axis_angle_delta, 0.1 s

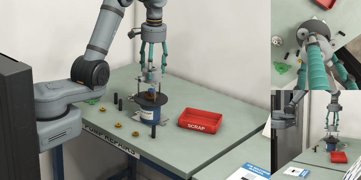R 585 11 218, -1 0 -100, 5 -100 0, 78. Base. Camera -686 -1116 912, 66 63 -42, 70 -72 2

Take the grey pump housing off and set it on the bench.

position: -0.2 -1.4 0.2; rotation: 0.00 0.00 -1.00 9.0; gripper: 7.0
base: 0.0 0.0 0.0
